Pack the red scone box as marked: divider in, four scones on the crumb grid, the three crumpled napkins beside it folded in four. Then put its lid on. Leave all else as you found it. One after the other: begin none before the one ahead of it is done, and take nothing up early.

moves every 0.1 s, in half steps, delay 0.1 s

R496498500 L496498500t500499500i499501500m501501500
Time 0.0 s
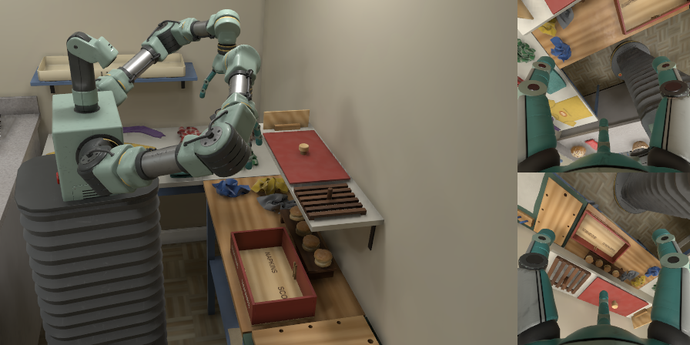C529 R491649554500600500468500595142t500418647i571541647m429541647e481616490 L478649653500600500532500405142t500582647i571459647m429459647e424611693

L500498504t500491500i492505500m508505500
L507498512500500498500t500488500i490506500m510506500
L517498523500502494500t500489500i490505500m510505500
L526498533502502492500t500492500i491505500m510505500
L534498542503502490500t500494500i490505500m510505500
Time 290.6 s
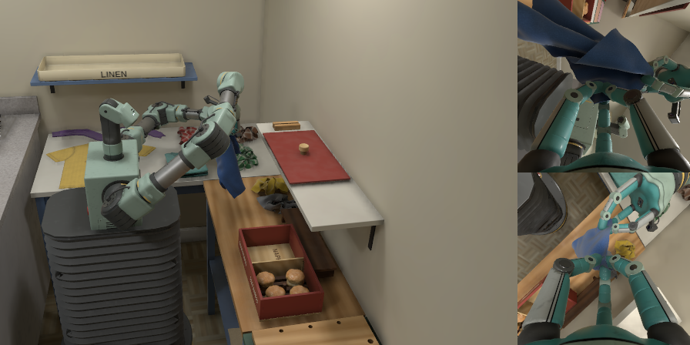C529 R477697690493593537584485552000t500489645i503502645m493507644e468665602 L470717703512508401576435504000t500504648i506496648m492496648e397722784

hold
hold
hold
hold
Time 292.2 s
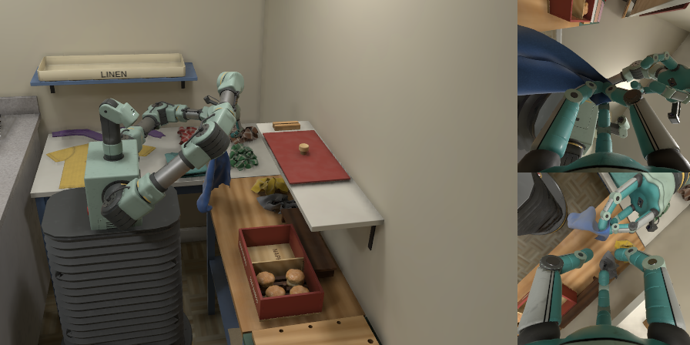C529 R477697690493593537584485552036t500474647i523513647m477513647e468665602 L470717703512508401576435504000t500504648i506496648m492496648e397721784

hold
hold
R498496496500502500500
R499494488502506504500
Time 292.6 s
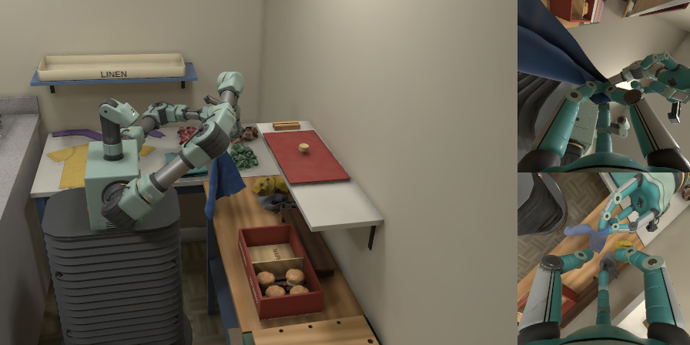C529 R477697690493593537584485552036t500474647i523513646m477513647e468665602 L470717703512508401576435504000t500504648i506496648m492496648e397721784

R501488478502514506500
R502482464503522510500e500494466
R503478454503528514500
R503476448505534518500 L496494498504500496500
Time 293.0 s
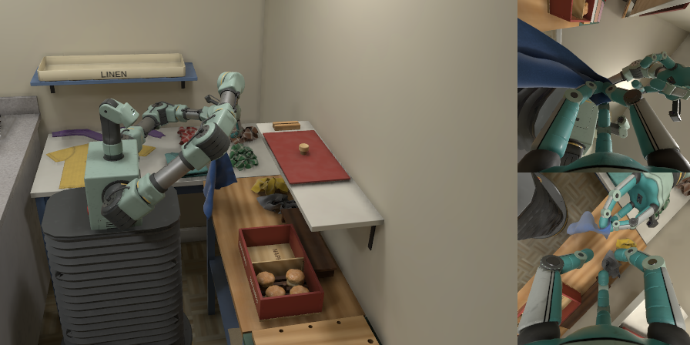C529 R477696686493592538589488544036t500474647i523513646m477513647e468664597 L470717703512508401576435504000t500504648i506496648m492496648e397721784

R503480446505538520500 L496488500510500491500
R503484450505540522500 L494482504515502487500
R501492456507540522500 L494476504521502483500
R500498462509540524500 L492470506525502479500
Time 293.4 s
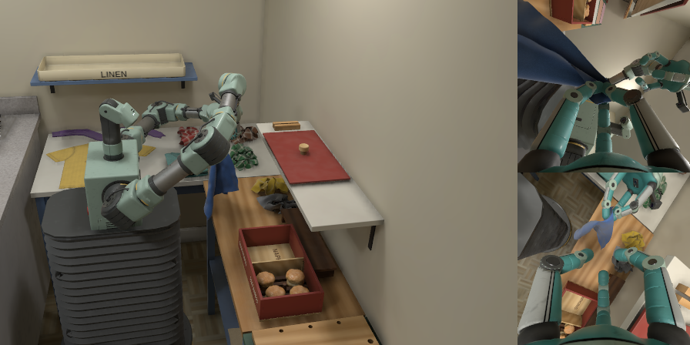C529 R478692678491590543597498523036t500474647i523513646m477513647e469664587 L469715704512513402573431499000t500504648i506496648m492496648e396719783

R500504464509538526500 L494466506529502476500
R498506466510536527500 L494462504529502476500
R500508466510536527500 L494462502529502476500
R498510468510536527500 L496460500531500478500
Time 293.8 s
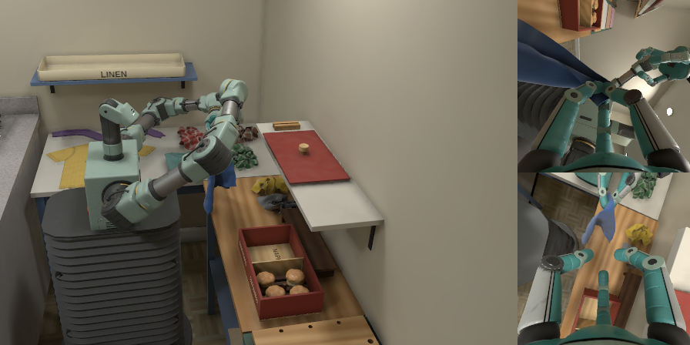C529 R478693673489586549599510503036t500474647i523513646m477513647e471667580 L468711705513525404564424489000t500504648i506496648m492496648e397716783

R498512470511536525500 L496458500531500480500
R496514472511536525500 L500454498533498490500
R497516474512536527500 L504452498536498500500
R497516476510536527500 L508450498539496508500
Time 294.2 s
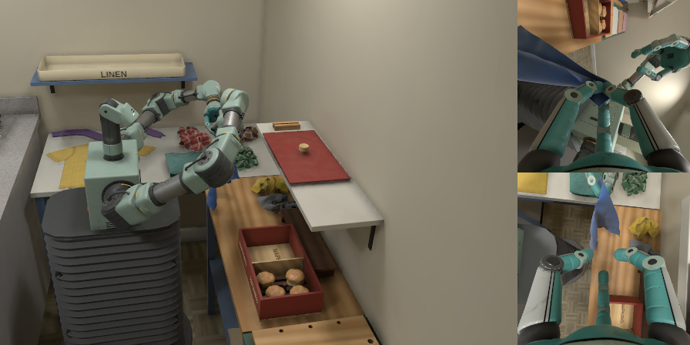C529 R478696668488580558594528481036t500474647i523513646m477513647e473674568 L468704706517543411555421472000t500504648i506496648m492496648e400706781

R497518478510536527500e501524454 L510448497539498510500e542422466
R495518482509536526500 L512448497537496510500e542418462
R493518484512536527500 L510448497537496508500
R491516488512536527500 L508452496537496508500
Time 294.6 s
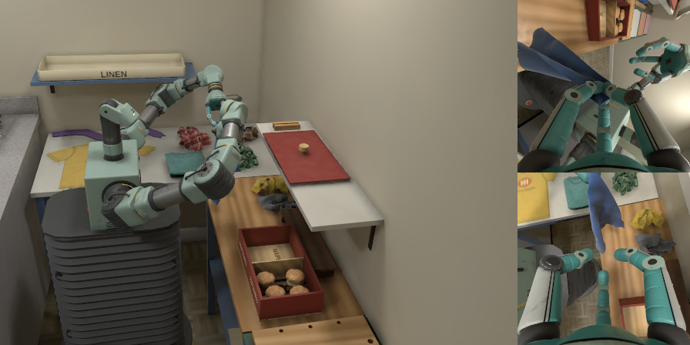C529 R478699665488576564584543465036t500474647i523513646m477513647e473677562 L470697706516560422559430459000t500504648i506496648m493495648e405696777

R491518490512534529500 L506456494539498508500
R492518492512530533500 L506460494539498508500
R492520494512528535500 L506462496539498508500
R492520494514526537500 L506466496539500508500
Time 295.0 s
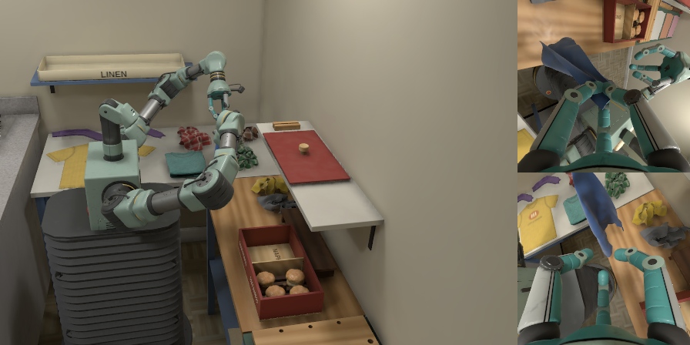C529 R477702664489568573564561453036t500474647i523513646m477513647e473683554 L472690706513578439563446444000t500504648i506496648m492496649e411680767

R492522494514524537500 L504468496539500508500
R492522494514524537500 L502472494535500508500
R492524494514524537500 L500476496530500506500
R490526495514524535500 L500484496524500505500
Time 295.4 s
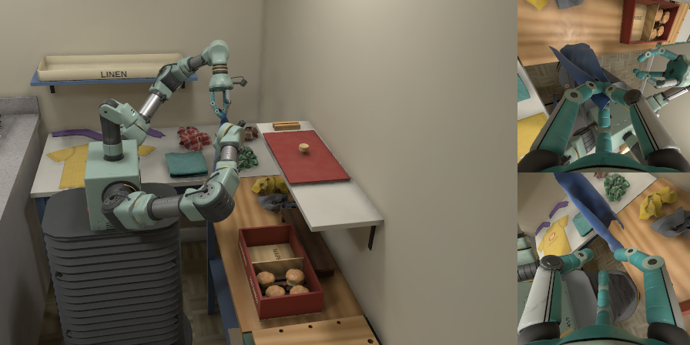C529 R476706664487559580541577450036t500474647i523513646m477513647e473690549 L473685706509590457565462434000t500504648i506496648m492496649e414668757

R490526497514524535500 L498488498518500503500
R490528497514524535500
R492528498512524537500
R492530496512526537500
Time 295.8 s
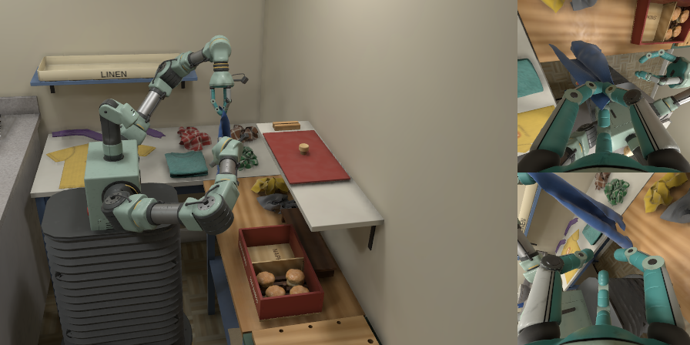C529 R474711663487549586516587453036t500474647i523513646m477513647e473696543 L473683706507594466566470431000t500504648i506496648m492496649e414664753

R492530498514526537500
R490530499514526537500
R490530499514524535500e491512480
R490528499512522533500e489500481
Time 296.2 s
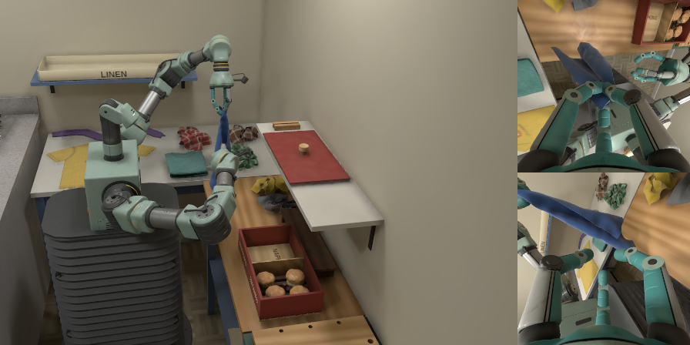C529 R473716663491539592489591460036t500474647i523513646m477513647e471700539 L473684706507594466566470431000t500504648i506496648m492496649e415664753

R492526498512520529500
R492518498509516524500
R492514498507510516500
R494506500502506508500
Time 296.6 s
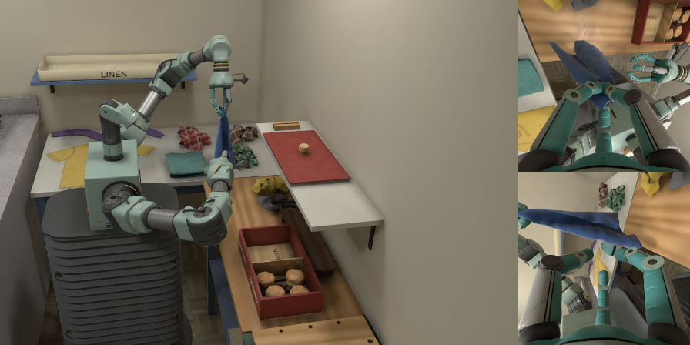C529 R473720663495532595471590468036t500474647i523513646m477513647e469698537 L473684706507594466566470431000t500504648i506496648m492496649e415664753

R496502500500502504500
hold
hold
hold
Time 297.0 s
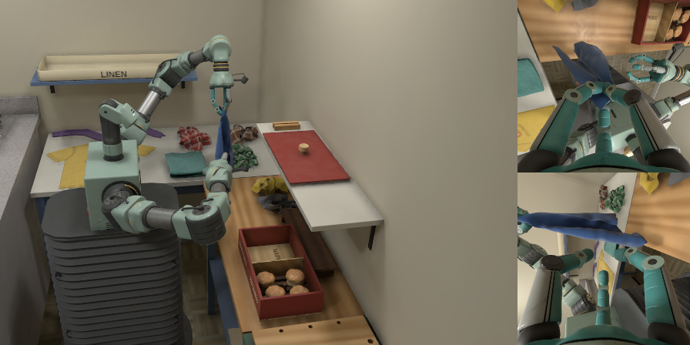C529 R472721663496531595467589470036t500474647i523513646m477513647e469697537 L473684706507594466566470431000t500504648i506496648m492496649e415664753

hold
hold
R496498502 L498498502
R496498504
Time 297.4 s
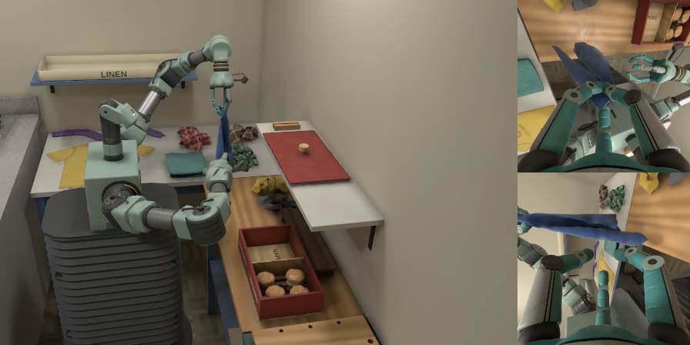C529 R472721663496531595467589470036t500474647i523513646m477513647e469697537 L473684706507594466566470431000t500504648i506496648m492496649e415664753

hold
L496498500
hold
hold
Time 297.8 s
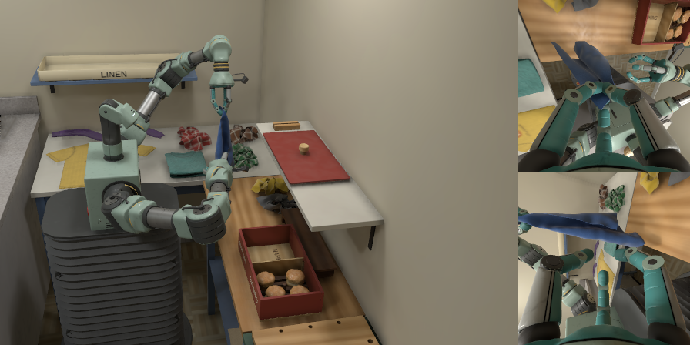C529 R472721663496531595467589469036t500474647i523513646m477513647e469697537 L473684707507594466566470431000t500504648i506496648m492496649e414664753

hold
hold
hold
hold
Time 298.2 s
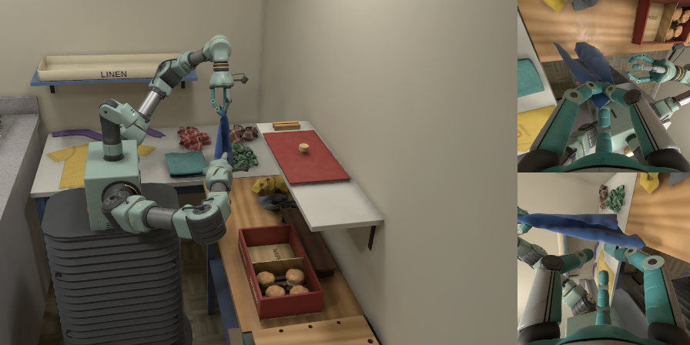C529 R472721663496531595467589469036t500474647i523513646m477513647e469697537 L473684707507594466566470431000t500504648i506496648m492496649e414664753

hold
hold
hold
hold
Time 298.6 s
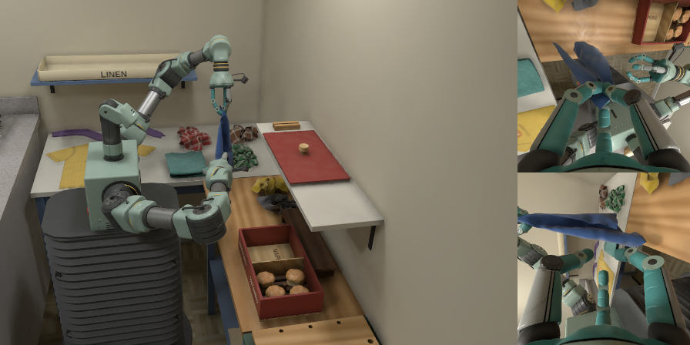C529 R472721663496531595467589469036t500474647i523513646m477513647e469697537 L473684707507594466566470431000t500504648i506496648m492496649e414664753

hold
hold
hold
hold
hold
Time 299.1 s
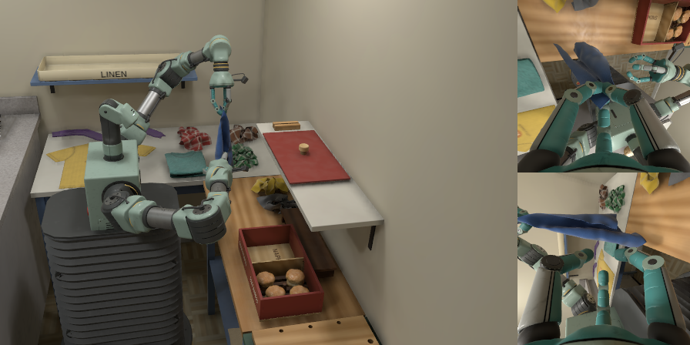C529 R472721663496531595467589469036t500474647i523513646m477513647e469697537 L473684707507594466566470431000t500504648i506496648m492496649e414664753

hold
hold
hold
hold
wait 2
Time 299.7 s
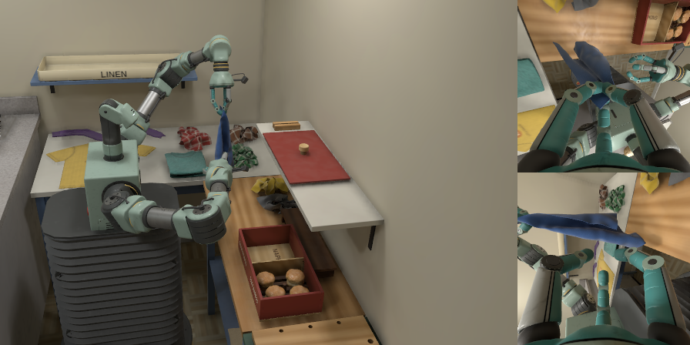C529 R472721663496531595467589469036t500474647i523513646m477513647e469697537 L473684707507594466566470431000t500504648i506496648m492496649e414664753

hold
hold
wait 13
Re496482504
Re492468506
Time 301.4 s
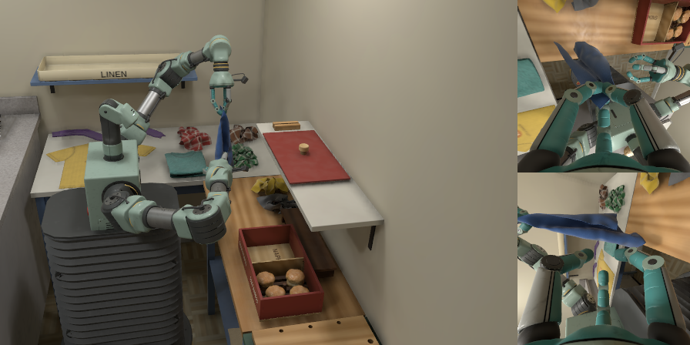C529 R472721663496531595467589469036t500474647i523513646m477513647e469696538 L473684707507594466566470431000t500504648i506495648m492496649e414664753

R496498500e490460509
Re492468508
hold
Re496484506
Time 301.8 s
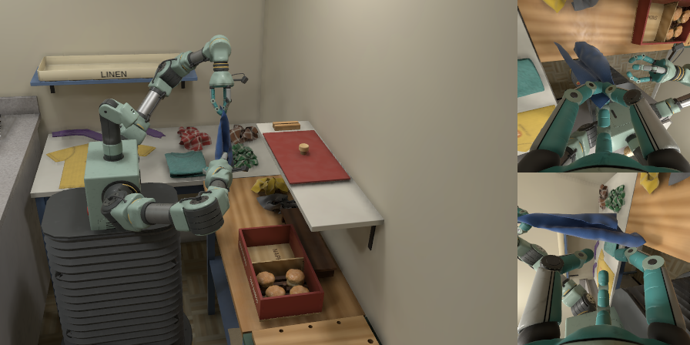C529 R472721663496531595467589470036t500474647i523513646m477513647e467689539 L473684707507594466566470431000t500504648i506495648m492496649e414664753

hold
Re496486506
hold
hold
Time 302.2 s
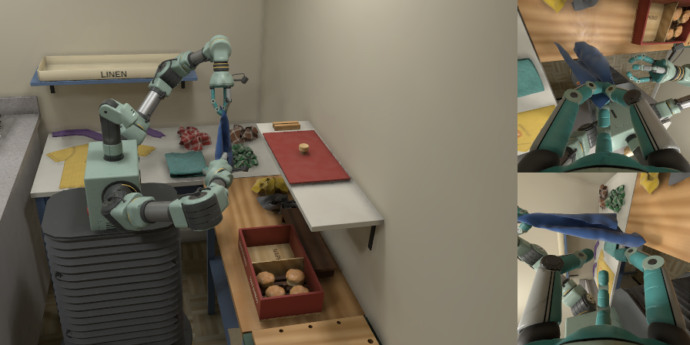C529 R472721663496531595467589469036t500474647i523513646m477513647e466687539 L473684707507594466566470431000t500504648i506495648m492496649e414664753

Re500494504
hold
hold
Re500494504
